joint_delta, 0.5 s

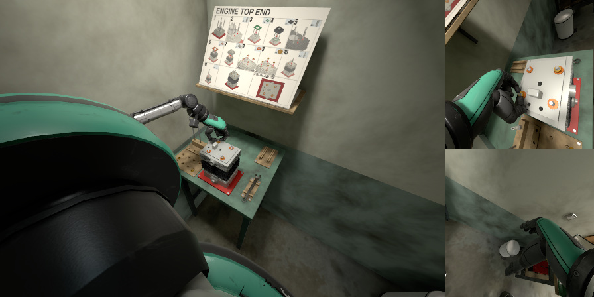R joints 18 73 28 112 78 -103 14, 378 -440 493, 0 0 -100, 100 0 0, 96, tips 15 -12 123, 21 106 124, 4 106 125, -13 107 122, -28 104 102. L joints -16 67 14 102 89 -60 -39, 411 412 186, 0 1 -100, -78 62 0, 1, tips 18 -34 105, 19 -58 108, 6 -44 70, -10 -40 62, -21 -40 56. Torso joints 406. Base. Head 43 45. Camera 64 55 641, 51 48 -71, 68 -73 -1

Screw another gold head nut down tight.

R500500500500500500501500 L816464260317604248093499t501496498i501506497m500500495r500499496l500499497
